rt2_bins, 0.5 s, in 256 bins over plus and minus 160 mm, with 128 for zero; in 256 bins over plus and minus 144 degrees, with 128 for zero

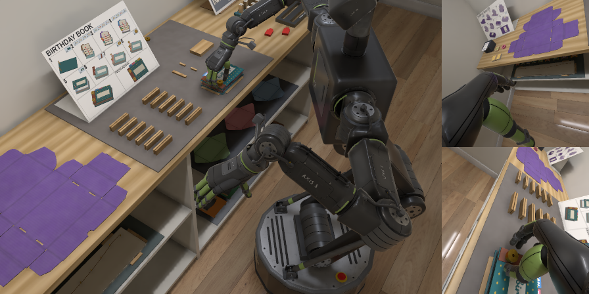R 394 -352 859, 0 0 -100, 75 66 0, 35, tips 15 21 125, 23 71 125, 6 72 125, -10 40 61, -22 39 55. L 402 390 1098, 0 0 -100, -100 0 0, 96, tips 15 12 123, 21 -106 124, 4 -106 125, -13 -107 122, -28 -104 102. Base. Camera 415 1070 1990, -1 -69 -73, -100 3 -2

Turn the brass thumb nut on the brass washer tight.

0 126 128 129 128 128 147 166 128 128 128 128 128 128 128 127 128 128 128 130 128 128 130 128 128 128 128 128 128 0 128 128 128 128 128 128 128 128 128 128 128 128 128 128 128 128 128 128
